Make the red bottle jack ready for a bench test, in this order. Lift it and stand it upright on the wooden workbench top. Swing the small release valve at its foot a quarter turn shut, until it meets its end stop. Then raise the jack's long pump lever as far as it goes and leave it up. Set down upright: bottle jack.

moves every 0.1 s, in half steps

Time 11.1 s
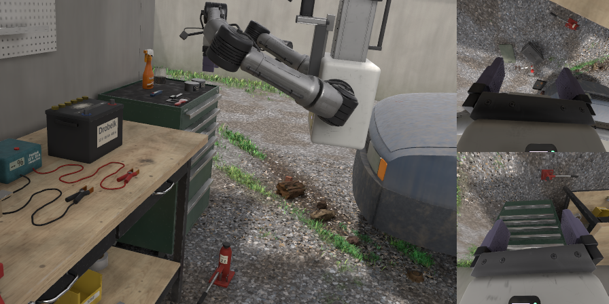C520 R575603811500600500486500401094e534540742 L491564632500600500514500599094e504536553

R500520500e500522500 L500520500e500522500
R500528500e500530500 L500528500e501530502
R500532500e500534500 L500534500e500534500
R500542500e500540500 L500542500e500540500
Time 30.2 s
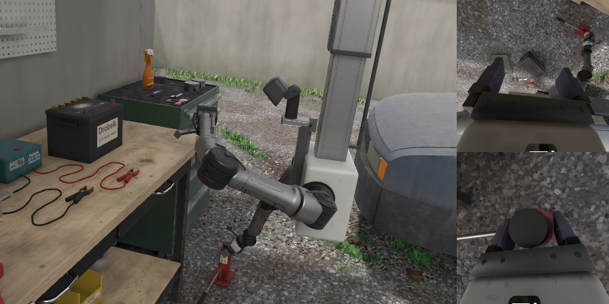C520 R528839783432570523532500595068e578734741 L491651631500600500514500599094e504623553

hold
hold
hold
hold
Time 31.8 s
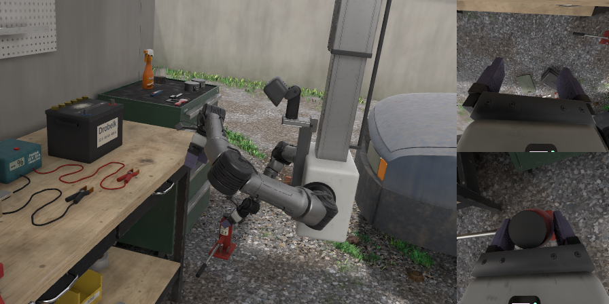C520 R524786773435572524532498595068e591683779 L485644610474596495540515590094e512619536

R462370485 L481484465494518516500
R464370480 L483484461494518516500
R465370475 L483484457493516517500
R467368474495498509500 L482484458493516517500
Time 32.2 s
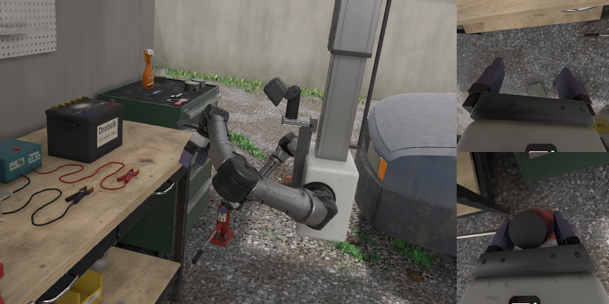C520 R519764768435572524533498595068e599672782 L482641601462592495549525584094e516620528

R470368475495496509500 L481484460493518517500
R472366480497496508500 L482484462492518515500
R475364481497496508500 L483484461492516515500
R477364480497494508500 L483484461490516516500e526504463
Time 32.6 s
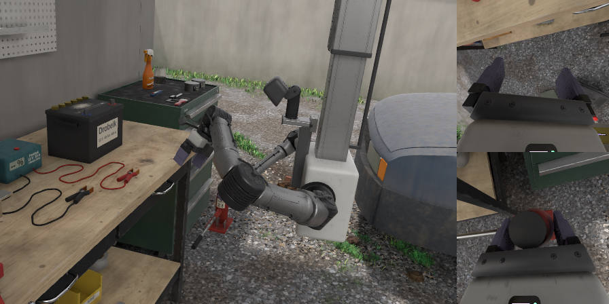C520 R516741763434572523530498595068e608666783 L478638592451587495556536575094e520622520

R480364477497492508500 L483484460491516518500
R483364475497492508500 L482482458490516516500
R486364476495492509500 L483484460490516516500
R488362479495490509500e531496496 L481484460490516516500e514510482
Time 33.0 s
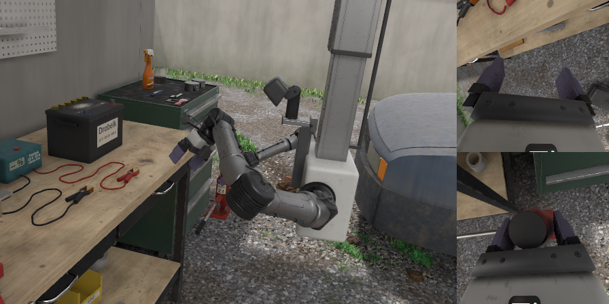C520 R514718757433572518525499597068e615662782 L475634582440580495559548565094e526624513

R493362481498490510500 L482484462490516516500e526514467
R495356480500488509500 L483484460490516516500
R499356476497486508500 L484482459490514516500
R500364478495488509500 L483482460488514517500
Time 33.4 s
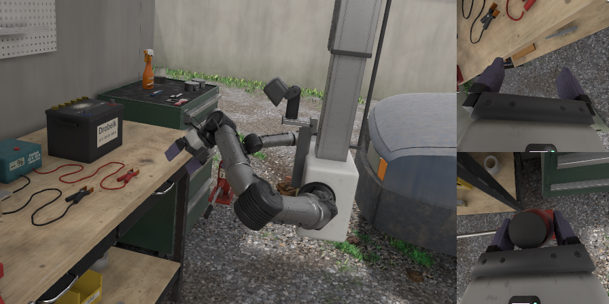C520 R515695752432572513517499599068e620662782 L472631573431573496560559554094e531628506

R501362479497488508500 L483482460488514517500
R504360480499488507500 L483482460487514515500
R505362482499486507500 L483482461487514515500
R505362482498486510500 L483484461488514517500
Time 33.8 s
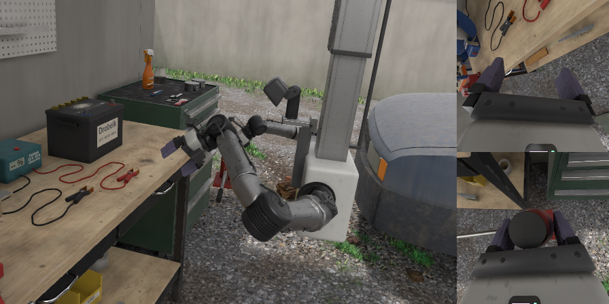C520 R517672748431572506508499600068e619660782 L469627563423564498557571541094e537632500

R506362481497488508500 L483484461488514517500
R506364481497488508500 L483482460486514516500
R506364481497488508500 L483482460486512516500
R506362481497488508500 L483484461488512517500
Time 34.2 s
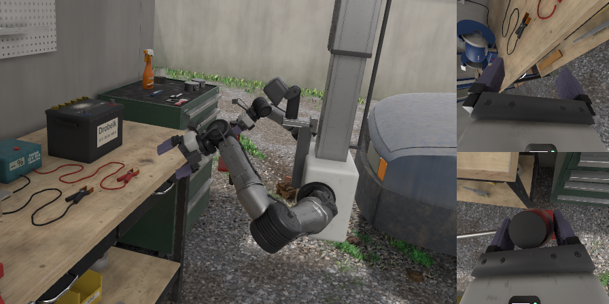C520 R519649743431572500498499600068e612656782 L466623554416554500552581528094e543637494

R508362480497488508500 L483484461488512517500
R508362480495488509500 L483482461486512516500
R508364480495488507500 L484482463486512516500
R511362481496488506500e448440490 L486484467487510515500
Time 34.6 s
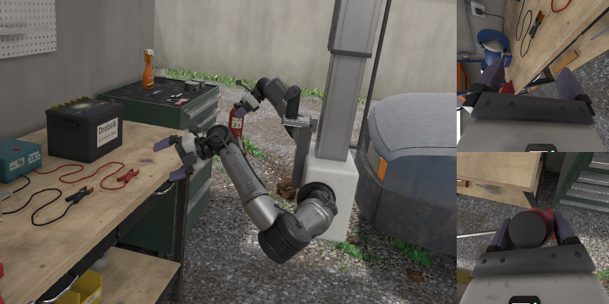C520 R521626738431572493489499599068e601649782 L463620545410544503544589515094e548641490

R511364481496488506500 L489486472491508513500
R511368481495488509500 L491490478492508511500
R510386484495490507500e466450485 L491492482494506510500
R509402487496492506500e475456485 L492494488496504506500
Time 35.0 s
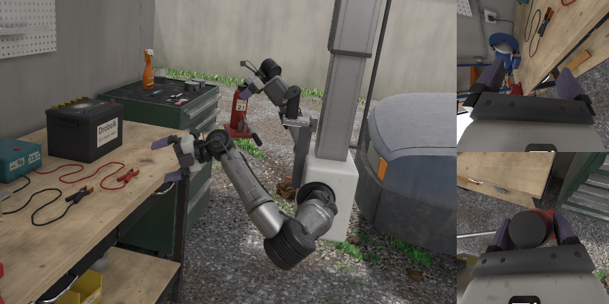C520 R524605734431571487481499598068e591637779 L462618540407537505538592507094e552644488

R505432493e484470490 L493496495497502504500
Re494490496 L496498500
R499480503495500503500
hold
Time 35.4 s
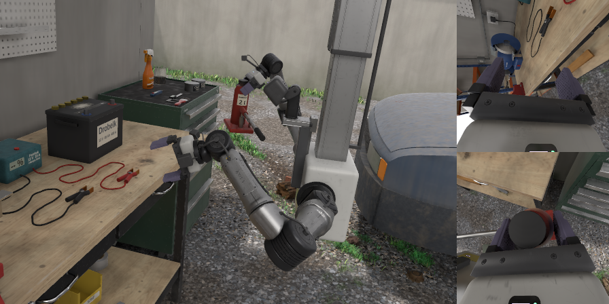C520 R524601733430570486480499598068e589633777 L462618539407537505537593506094e552644488

hold
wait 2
L495500507
hold
hold
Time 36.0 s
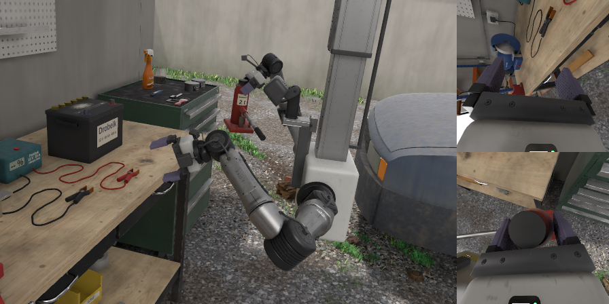C520 R524600733430570486479499598068e589633777 L461618540407537505537593506094e552644488

hold
B500500496
B499498484
B499496466
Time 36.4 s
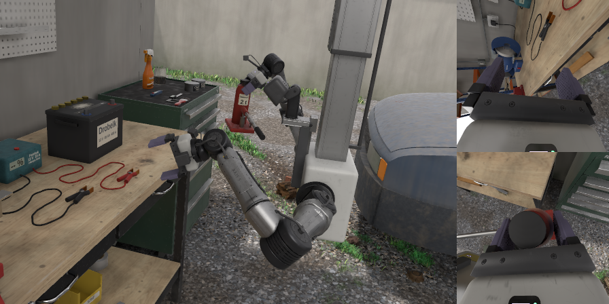C520 R527601735429570488482499598068e592633778 L459617544407537508537593505094e550644489

B500494450
R505484511 B500492438
L497500508 B499491433
B499492433
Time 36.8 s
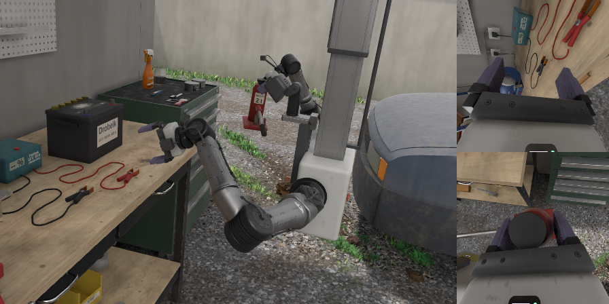C520 R549601752429570502501498600068e618633781 L446617577410537525538593499094e527644504

B501493439
B501494449
B500496464
R500482500 B500498482
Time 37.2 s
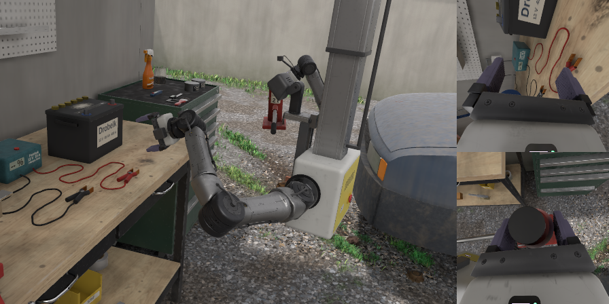C520 R566601761430570511514498599068e641633780 L441618601414537536537593494094e509644520

hold
hold
hold
hold
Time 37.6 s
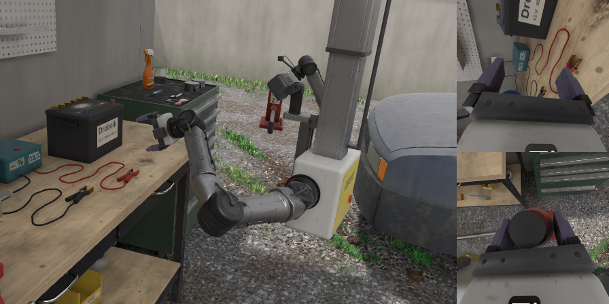C520 R566601761429570511514499599068e642633780 L441617600414537536537593493094e509644521

hold
hold
hold
R503482501495500504500
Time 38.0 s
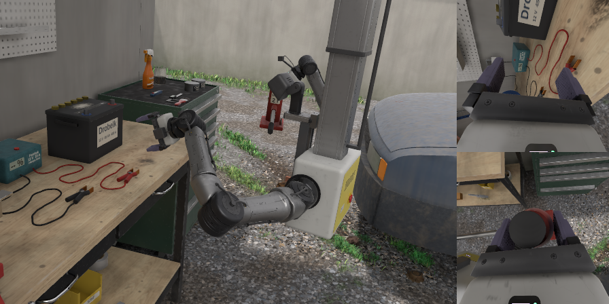C520 R566601761430570511514499599068e642633780 L441618601414537536537593493094e508644521

hold
R502482504495500504500
R498484501498500501500
R479484494498500501500
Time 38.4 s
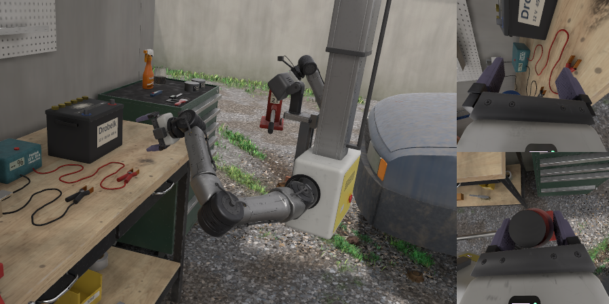C520 R565601761430571511514499599068e642633780 L441618601414537536537593493094e508644521

R455484484
R430484474495502504500
R410486466
R400486464499502503490
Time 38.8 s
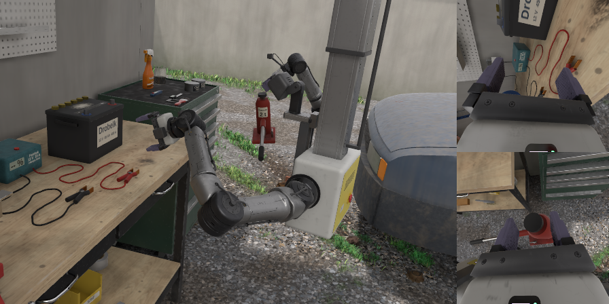C520 R549598754428569510515501599058e632627780 L441617601414537536537593494094e508644521

R389518465505504496460e420468486
R422522471505502496460e446480489
R469512486502500499460
R497502499500500500460
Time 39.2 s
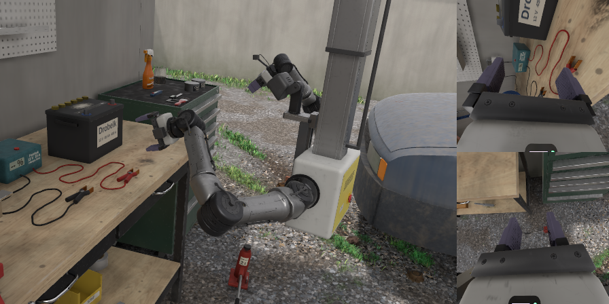C520 R536601750429570512516499599043e620623778 L441618601414537536537593493094e508644521

R504502505500500500460
R502500504500500500462
R500500500 L500498500
hold
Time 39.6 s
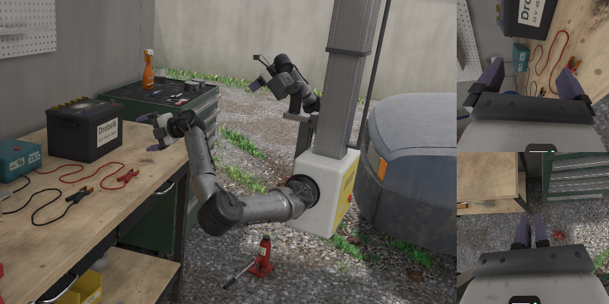C520 R537601750429570512516499599007e620623778 L441618601414537536537593494094e508644521

L500500500
hold
R503510505500502500540
R503538512500504500540
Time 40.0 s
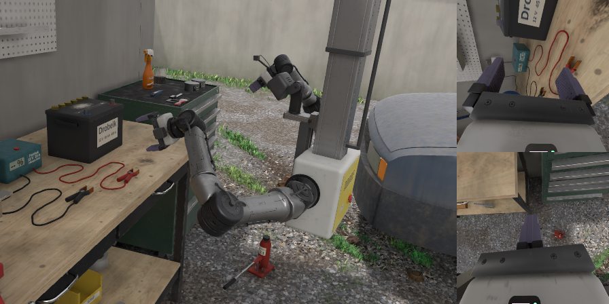C520 R537602751429570512517499599000e621623778 L441618601414537536537593494094e508644521

R504568518500506500540
R505592524499510498540
R507604528499512498540
R508610530499512498540e550554516
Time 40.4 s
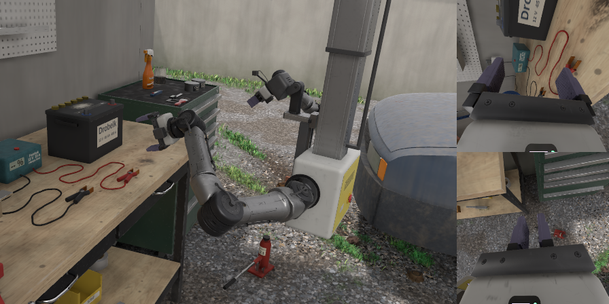C520 R538622756431570517524500597024e627634782 L441618601414537536537593494094e508644521

R510612531499512498540e552548510
R510612531499512498540
R511610528500512500540
R513610527500512500540
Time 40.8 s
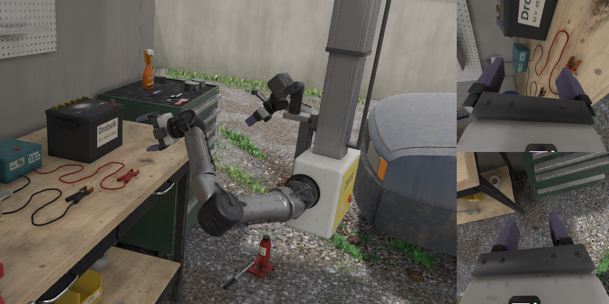C520 R540646762433571523532500595060e638644784 L441618601414537536537593494094e508644521

R515610526499512498539
R515610526499512498500
R518610527500512500500
R519610526500512500500
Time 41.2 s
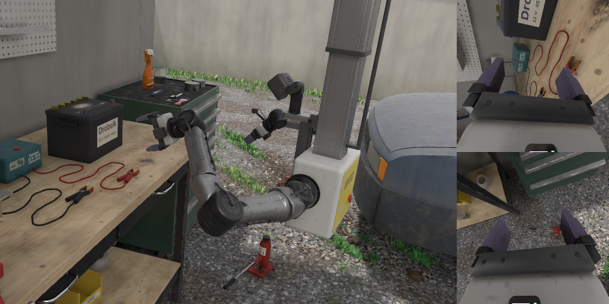C520 R544670768436571529541500591094e647654783 L441618601414537536537593494094e508644521

R521608525499512498500
R523608524499512498500
R523610524500512500500
R525608524500512500500
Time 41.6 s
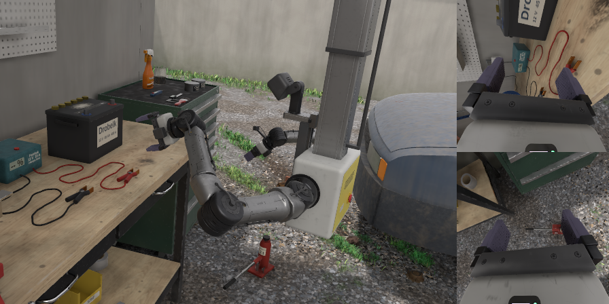C520 R548693773439571534549500587094e654660782 L441618601414537536537593494094e508644521

R528608522500512500500
R528608522500512500500
R531608523500512500500
R533606522500512500500
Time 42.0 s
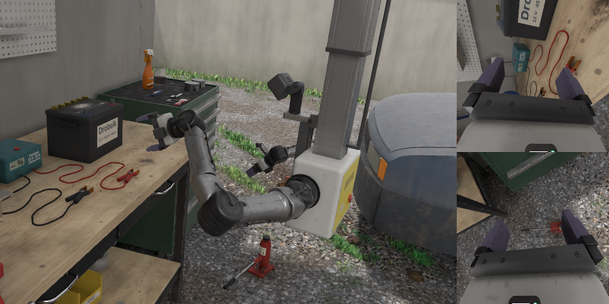C520 R555716778442571539556500583094e658663780 L441618601414537536537593494094e508644521

R535606521502512499500
R535608521502512499500
R536608518500510500500
R538606519500512500500e487518504
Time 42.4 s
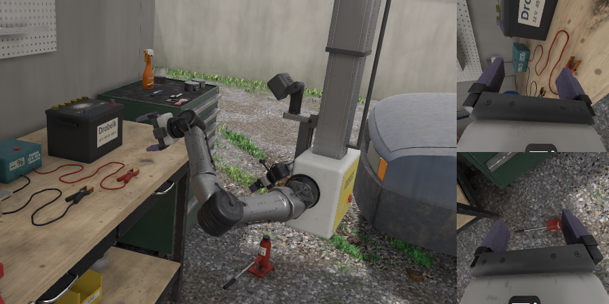C520 R562739782446571544563500578094e657667780 L441618601414537536537593494094e508644521

R540604518500512500500e480518505
R540602518500512500500
R544604517500512500500
R545606516500512500500
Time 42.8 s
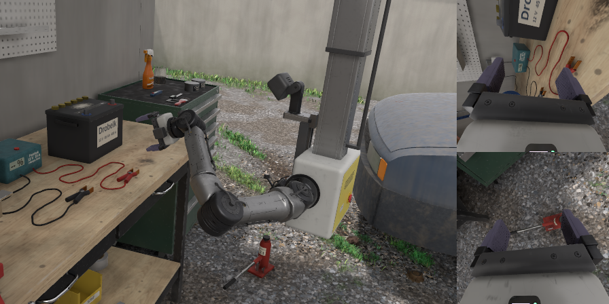C520 R571762786450571549569500572094e653673781 L441618601414537536537593494094e508644521

R547604515500510500500
R547602515501510502500
R550602516501512502500
R550602516500512500500e468552493
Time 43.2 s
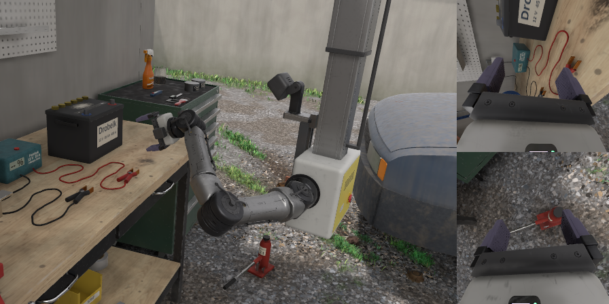C520 R581784789453570553575500566094e648683781 L441618601414537536537593494094e508644521

R551600513502512499500e467554492
R551598513503512501500
R553600512501512502500
R553598512500512500500
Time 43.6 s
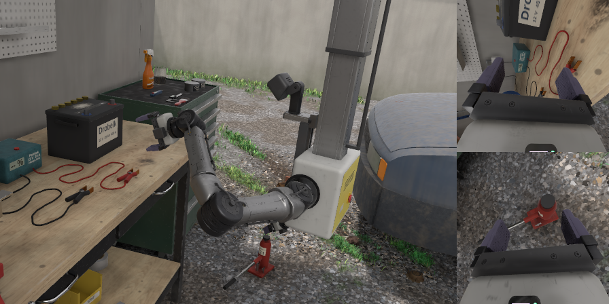C520 R592805792457570558580500560094e641696778 L441618601414537536537593494094e508644521

R548592512500510500500
R538574510500508500500
R528552507500506500500
R513526505
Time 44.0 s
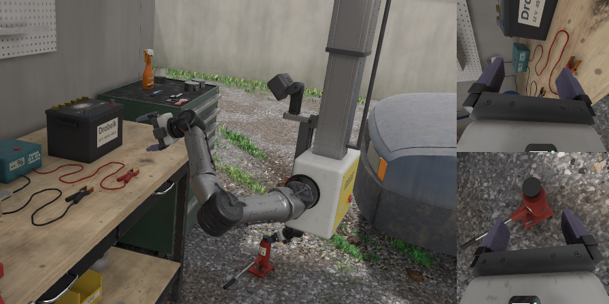C520 R600820794460569560583501555094e638708772 L441618601414537536537593494094e508644521

hold
hold
hold
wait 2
R499500498
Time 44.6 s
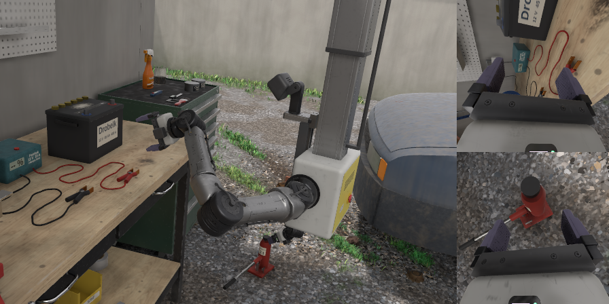C520 R600820794460569560583500555094e638709772 L441618601414537536537593494094e508644521

hold
hold
R493512512500502500500
R484530526499504498500
R472546538499506498500e456540477
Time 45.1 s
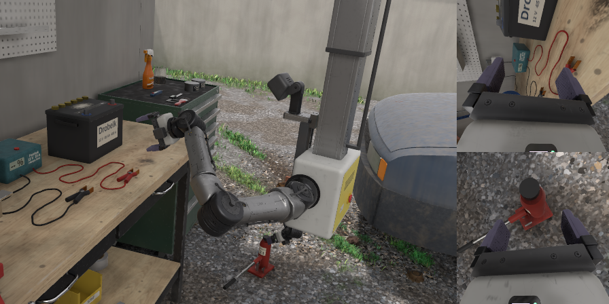C520 R598823797461570560584500554094e636711770 L441618601414537536537593494094e508644521

R466554545499506498500e448550467
R468550544497506499500e452552461
R478544537e462550458
R483538533500502500500
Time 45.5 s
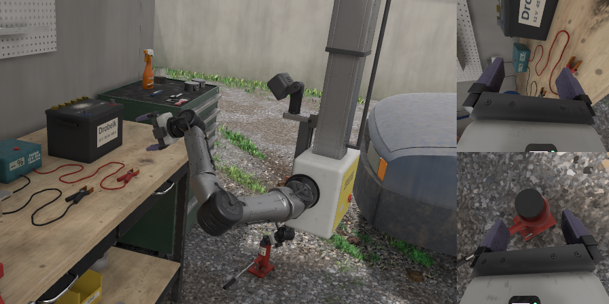C520 R592833806464571561586500551094e626722763 L441617601414536536537593494094e508644521

R485534529
R485530525
R485526520
R490516512
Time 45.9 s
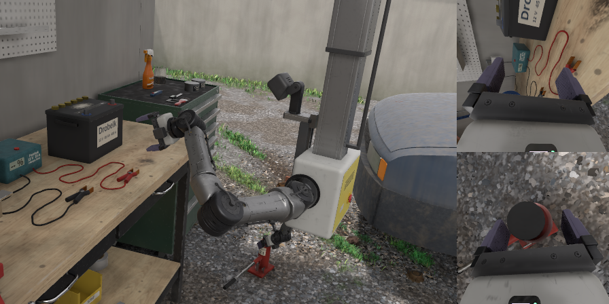C520 R589840811464571561586500551094e618733750 L441618601414537536537593494094e508644521

hold
hold
R504500503500500500460
R501500502500500500460
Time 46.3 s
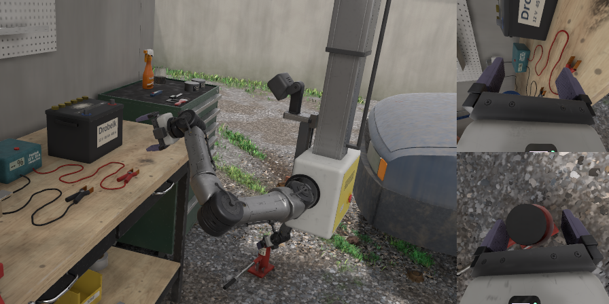C520 R589840812464571561586500551094e617736747 L441618601414537536537593494094e508644521

R497500499500500500460
R497500499500500500460
R500500500500500500460
R503500501500500500460
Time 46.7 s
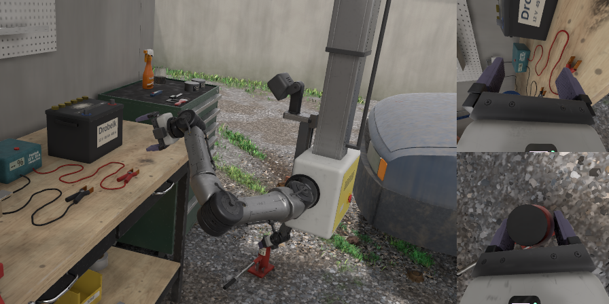C520 R588840812464571561586500551068e617736746 L441618601414537536537593494094e508644521

R500500500500500500490
R500500500500500500490
R500500500500500500490
hold
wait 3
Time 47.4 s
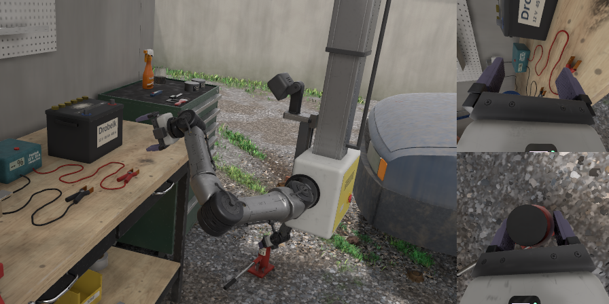C520 R588840812464571561586500551067e617736747 L441618601414537536537593494094e508644521

R502484499
R501466497
R493454486501498502500
R483450466502496504500
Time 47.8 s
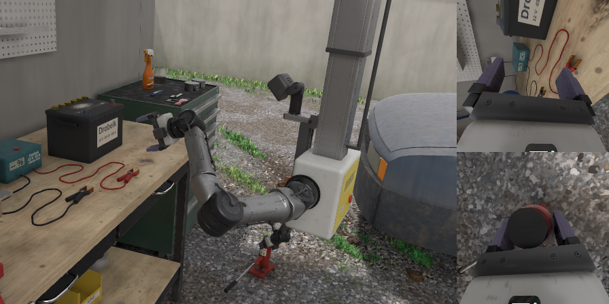C520 R589838807465572560586498551068e621728756 L441618600414537536537593493094e508644521

R474444437501492506500
R467456414499490507500
R465472401499490507500
R464484395501490506500
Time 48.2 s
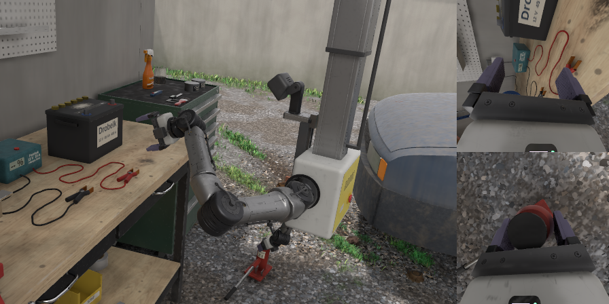C520 R583833790462572558582498557067e625722763 L441617601414537536537593494094e508644521

R465484401501490506500e495500498
R468484416499490507500e492502497
R474490442501492506500e494508492
R484502468503494505500e493516486
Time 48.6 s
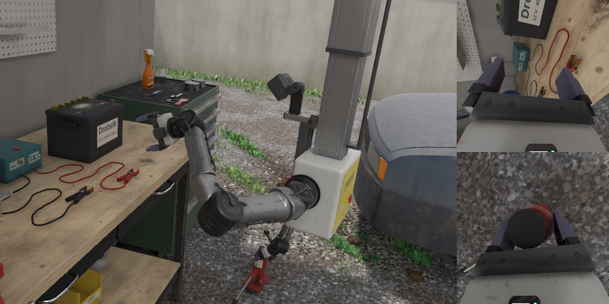C520 R577834769458572555578499562067e622724760 L441617600414537536537593493094e508644521

R493512490503498505500
R499512503
R501508506
R498506505499500503527
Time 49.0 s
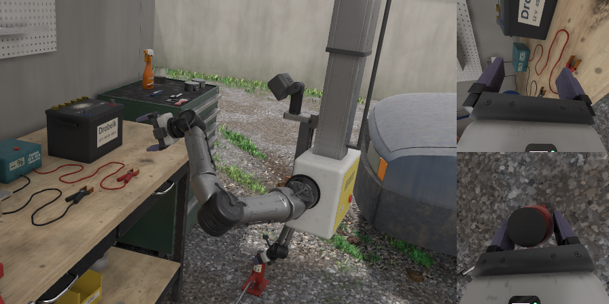C520 R576839768456571555578499563067e620729756 L441617601414537536537593493094e508644521

R498522501
R499518494501498502500
R499514489
hold
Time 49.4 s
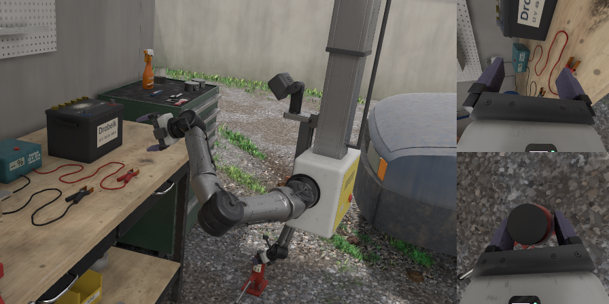C520 R576841769455570555578501563075e620731753 L441618602414537536537593494094e509644521

hold
hold
hold
hold
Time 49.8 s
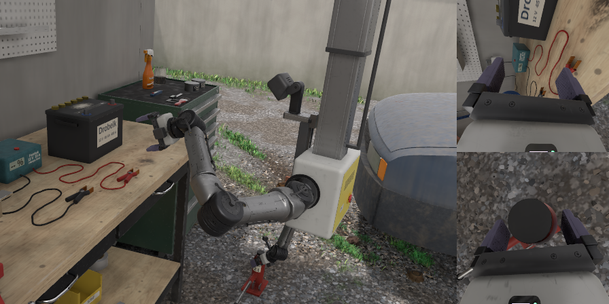C520 R576842768455570555578500563094e620731753 L441618601414537536537593494094e508644521

R505490491
R513474480
R523468478502492504500
R531474481507484510500
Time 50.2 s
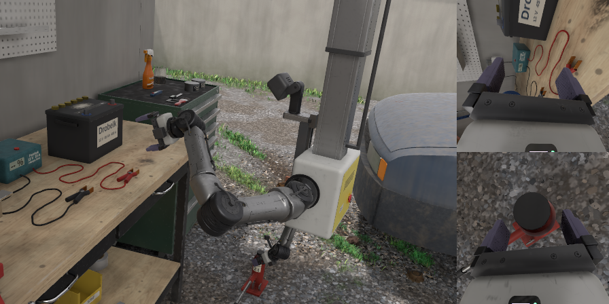C520 R578837765454570555576500565094e623728756 L441618601414537536537593494094e508644521

R532484484511478514500
R529492486514474515500
R523496489514472515500
R522496489512472516500
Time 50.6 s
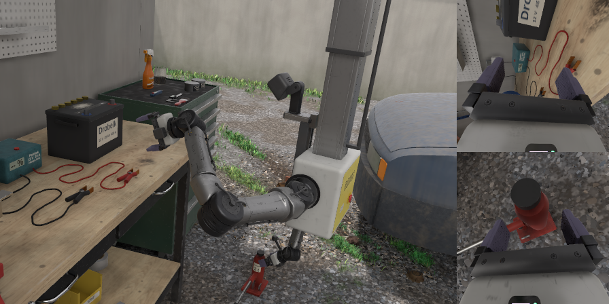C520 R585835762437559551563501577094e628729756 L441618601414537536537593494094e508644521

R522496491511474514500
R521496492511478513500
R515498495507482510500
R509498496506488508500
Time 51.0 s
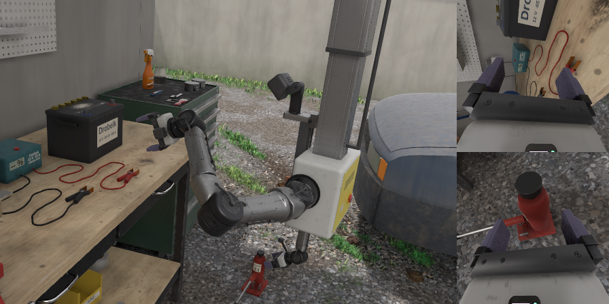C520 R589834761424549543550501587094e631731753 L441618601414537536537593494094e508644521

R505498497503494505500
R501500497501498502500
hold
hold
hold
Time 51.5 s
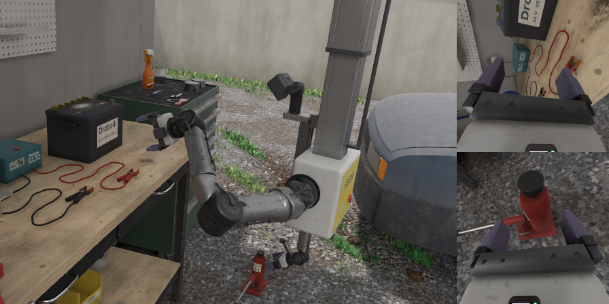C520 R589834760422547541547500588094e631732752 L441618601414537536537593494094e508644521

hold
R488508512500496500500e483504497
R475516526500494500500e474510488
R462520532500494500500
